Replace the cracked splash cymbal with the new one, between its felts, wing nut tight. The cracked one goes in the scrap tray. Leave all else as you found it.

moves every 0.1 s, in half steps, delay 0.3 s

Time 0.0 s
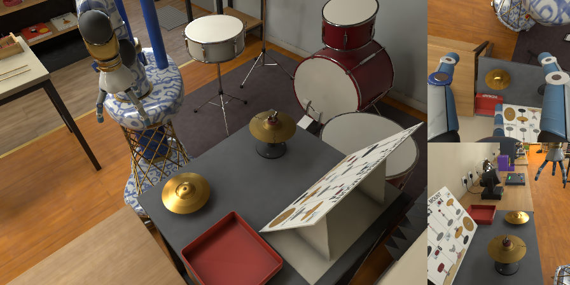C547 R425637416500600500595500533142t500418647i571541647m429541647e402551491

hold
B503502500
B511506500
B521511500
B530516500
B536519500
B538520500
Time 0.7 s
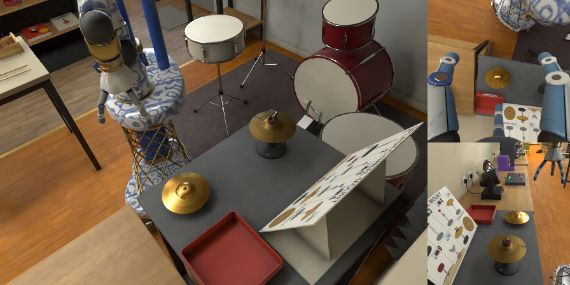C547 R427637414500600499595500533142t500418647i571541647m429541647e404551490

B537520500
B532518500
B524513500
B515508500
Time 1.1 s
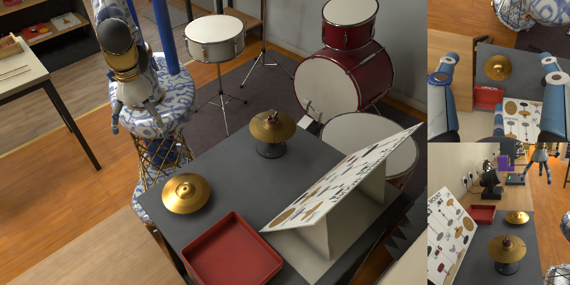C547 R440637402500600500595500533142t500418647i571541647m429541647e416551479

hold
hold
hold
hold
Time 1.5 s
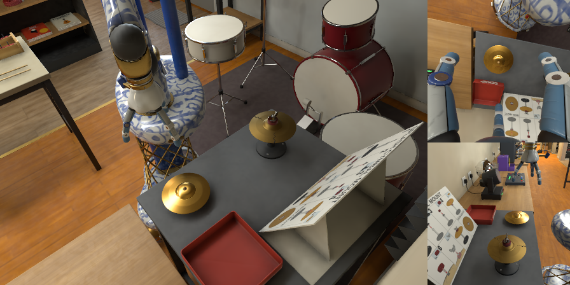C547 R448637395500600500595500533142t500418647i571541647m429541647e426551470

hold
hold
R516502508t500502500i498499500m502499500
R538506518t500508500i493496500m507496500
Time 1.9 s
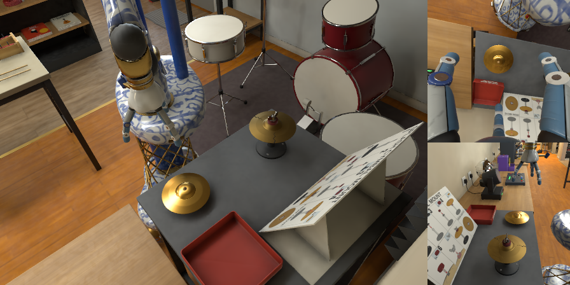C547 R448637395500600500595500533142t500418647i571541647m429541647e426551470

R562508530500498500500t500512500i490494500m510494500
R579512536t500511500i491495500m509495500
R589514540t500509500i491495500m509495500
R592514542501498498500t500506500i491495500m509495500
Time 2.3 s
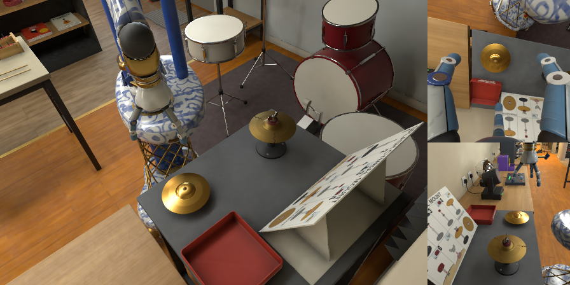C547 R454638398500600499595500533137t500423647i566538647m434538647e426551470

R591512544t500505500i491495500m509495500
R591514544501498498500t500505500i491495500m509495500
R594514544t500506500i491495500m509495500
R594514544501498498500t500507500i491494500m509495500
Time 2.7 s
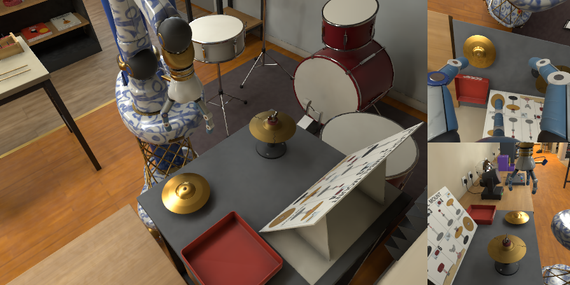C547 R473641406500600500594501534112t500435647i555532647m445532647e429551470

R592514542t500508500i490494500m510494500
R592514542501498498500t500508500i491495500m509495500
R594514544t500508500i496498500m504498500
R594514544499498497500t500508500i497498500m503498500
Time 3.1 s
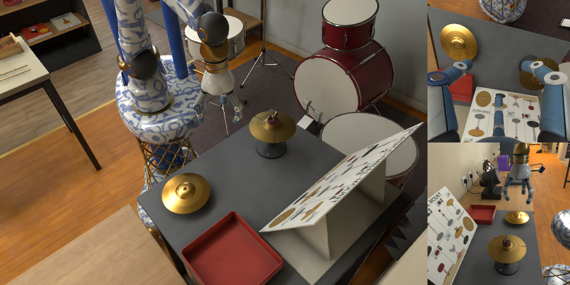C547 R494644416499600500594501535092t500442647i545526647m455526647e436552467

R592512542t500509500
R592512542501498498500t500503500i493496499m507496499
R593514541t500512498i481489495m519489495
R591516540501498498500t500503499i497499499m503498499
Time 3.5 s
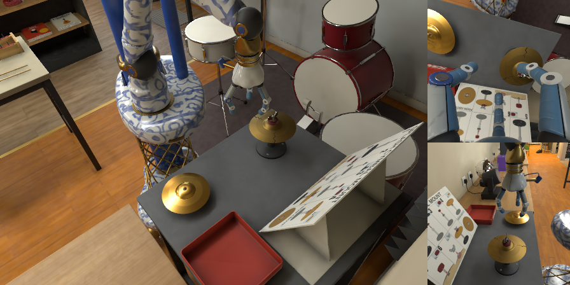C547 R515647425499600500593501536076t500452647i539522647m461522647e447555463

R579524536t500501500i505503501m495503501e561528502
R563530528499498497500e552526506
R539532517
R516530506
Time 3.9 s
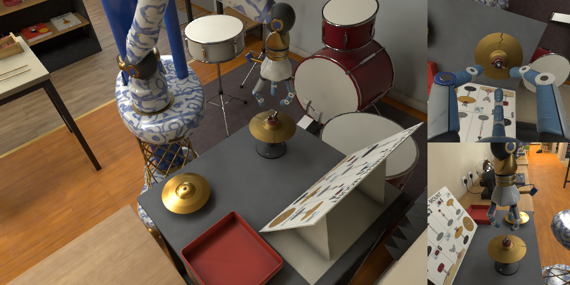C547 R535650434499600500593501538054t500460646i528516645m472516645e461560461

R504518501
hold
hold
hold
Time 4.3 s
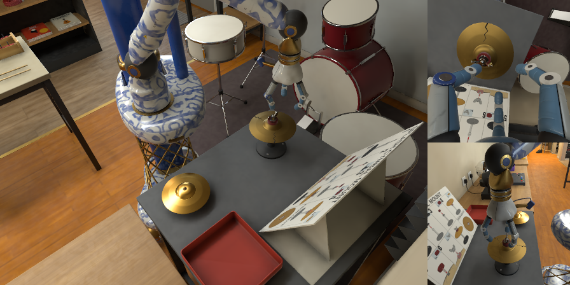C547 R542657437500600500592500538069t500457647i537521647m463521647e470565461

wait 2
R510508492
R519516486
R521524483
R517528485
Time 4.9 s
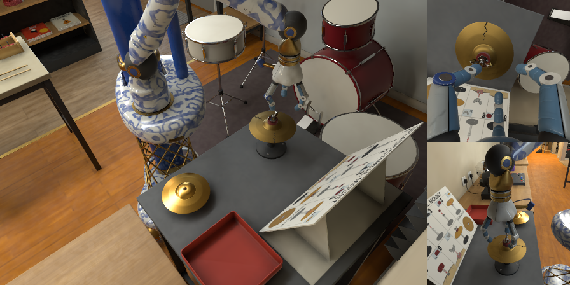C547 R542657437500600500592500538069t500457647i537521647m463521647e470565461

R511528491
R505524496
R500512500
hold
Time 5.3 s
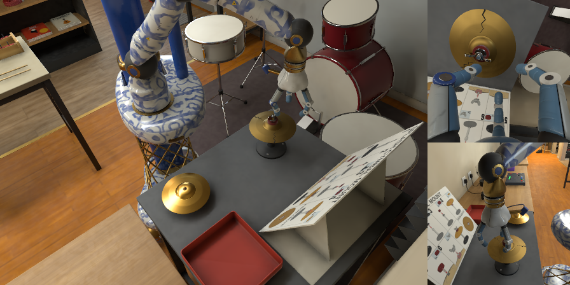C547 R546662434500600500592500538069t500457647i537521647m463521647e475569458

hold
R503500509
R507502522
R503500528
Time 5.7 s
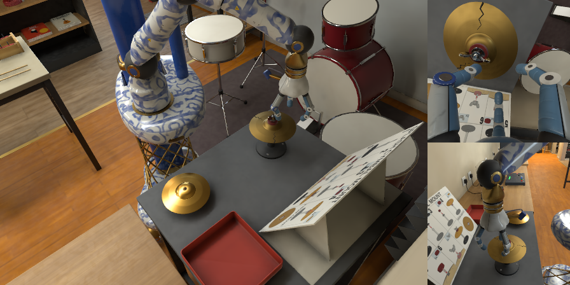C547 R547665433500600500592500538069t500457647i537521647m463521647e476570458

R494500527
R483498525
R474498521
R464498510
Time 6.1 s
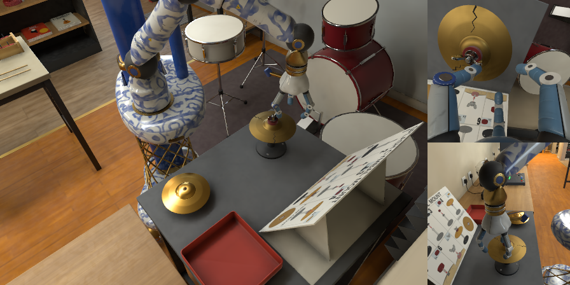C547 R548666437500600500592500538069t500457647i537521647m463521647e476570459

R460500495
R467500478t500498500
R480498465t500497500
R501498460
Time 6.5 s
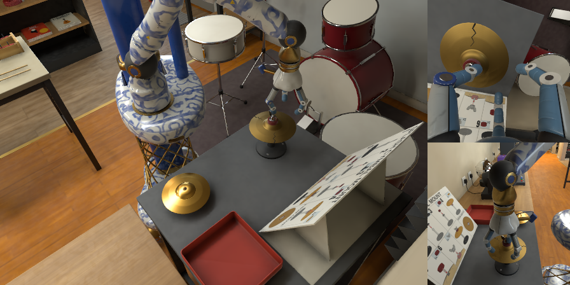C547 R543666441500600500592500538068t500459647i537521647m463521647e472566462

R518500462t500497500
R533500476
R541500493
R538500516t500501500
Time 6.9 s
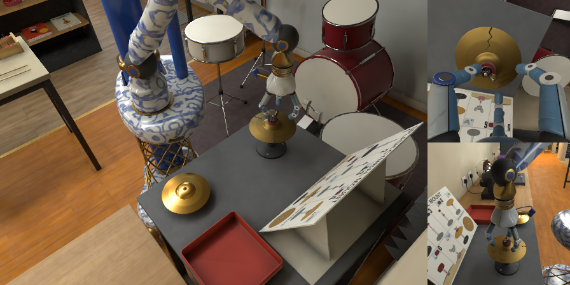C547 R538665435500600500592500538070t500457647i537521647m463521647e470565459

R528500531t500502500
R508498539t500503500
R489498541t500504500
R472498532t500504500
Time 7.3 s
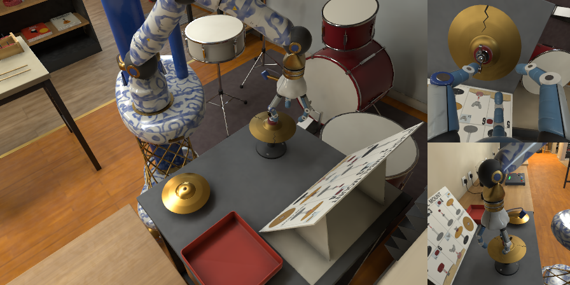C547 R546665433500600500593500538072t500453647i537521647m463521647e476570457

R462500518
R460500495
R466500475t500499500
R481498463t500498500
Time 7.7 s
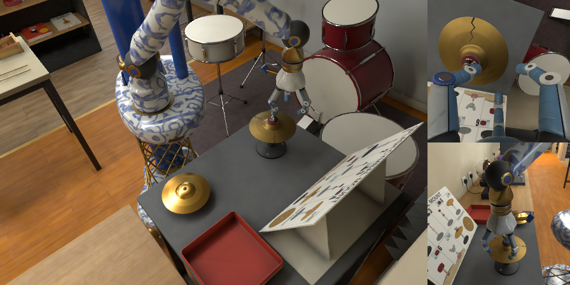C547 R545665441500600500592500539069t500458647i537521647m463521647e474567461

R499498458t500497500
R519500465
R536500476t500497500
R541500496
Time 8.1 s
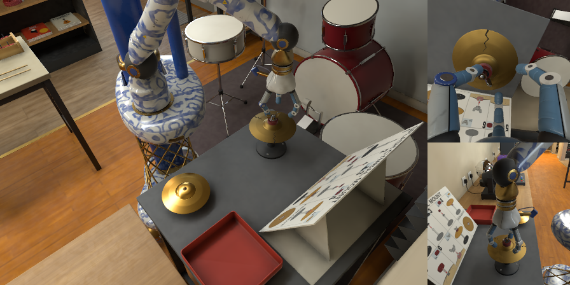C547 R538665437501600500592500538068t500460646i537521647m463521647e469565460

R538500516
R524498533
R509498540t500503500
R489500538t500504500
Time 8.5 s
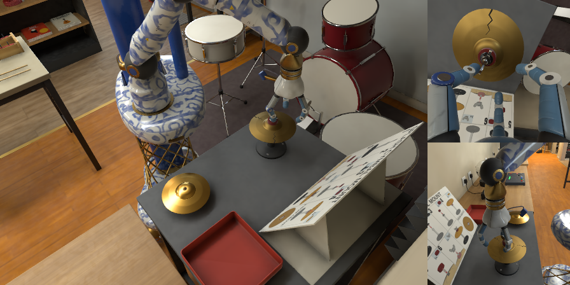C547 R544665432500600500592500538071t500455647i537521647m463521647e474569457

R472500532500500500500t500504500
R459498514
R458498494
R467498473
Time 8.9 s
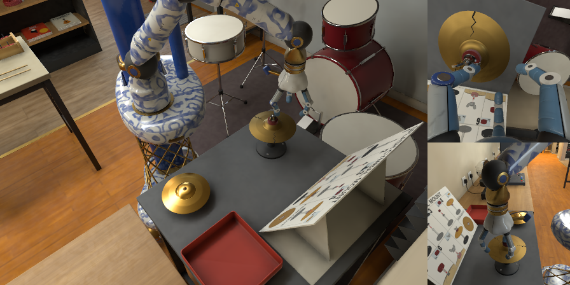C547 R546665439500600500592500538070t500456647i537521647m463521647e475569460

R482498462t500497500e494498494
R503500459
R519500465t500497500
R516500477t500498500
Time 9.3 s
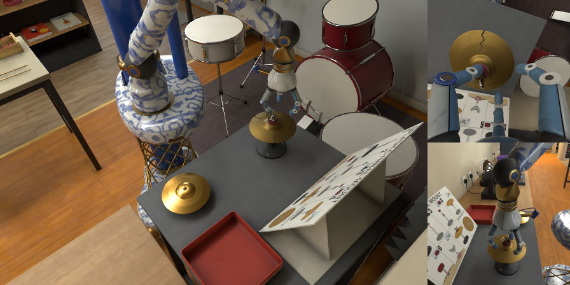C547 R539665439500600500592500538068t500460646i537521647m463521647e469565460

Rt500499500
hold
hold
R519500501
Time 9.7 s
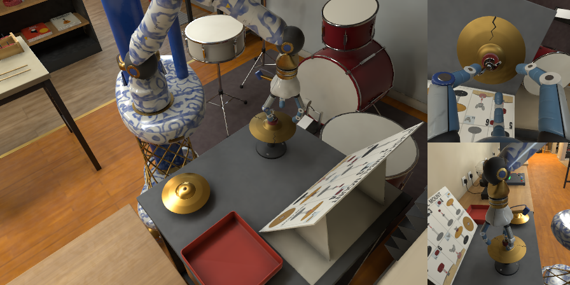C547 R540665432500600500592500538070t500456646i537521647m463521647e472567458

R537500506t500501500
R538500518
R524500533t500503500
R505498539
